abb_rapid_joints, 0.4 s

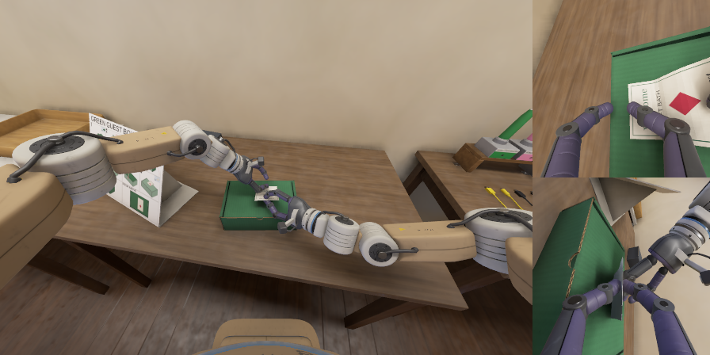R joints 63 33 -107 109 24 -30 77, 461 -4 119, 65 71 -27, 38 0 92, 0, tips 0 -7 145, 0 5 146. L joints 87 11 -100 62 -39 10 140, 558 3 100, 27 -59 -76, -95 -2 -32, 17, tips 0 15 145, 0 -18 147. Torso joints 466. Base. Head 0 44. Camera 107 0 559, 72 0 -70, 0 -100 0
T_ROB_R: MoveAbsJ [63.3,33.0,-107.1,109.4,24.3,-29.5,76.8], vmax, fine, tool0;
T_ROB_R: g_MoveTo 0.0;
T_ROB_R: Set_thumb [0.0,-7.0,145.5];
T_ROB_R: Set_index [0.0,5.5,146.5];
T_ROB_L: MoveAbsJ [87.5,11.3,-99.5,62.2,-39.1,9.6,140.2], vmax, fine, tool0;
T_ROB_L: g_MoveTo 17.0;
T_ROB_L: Set_thumb [0.0,15.4,144.6];
T_ROB_L: Set_index [0.0,-18.2,146.7];
Set_torso [466.1];
Set_base [0.0,0.0,0.0];
Set_head [0.1,44.0];

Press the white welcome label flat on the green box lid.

T_ROB_R: MoveAbsJ [75.7,33.0,-101.7,108.3,-8.9,-25.7,116.2], vmax, fine, tool0;
T_ROB_R: Set_thumb [0.0,2.2,141.1];
T_ROB_R: Set_index [0.0,-8.4,139.1];
T_ROB_L: MoveAbsJ [87.3,11.4,-99.6,62.1,-39.1,9.5,140.1], vmax, fine, tool0;
T_ROB_L: g_MoveTo 26.0;
T_ROB_L: Set_thumb [0.0,24.7,147.9];
T_ROB_L: Set_index [0.0,-18.8,146.5];
Set_base [-0.1,-0.2,0.0];
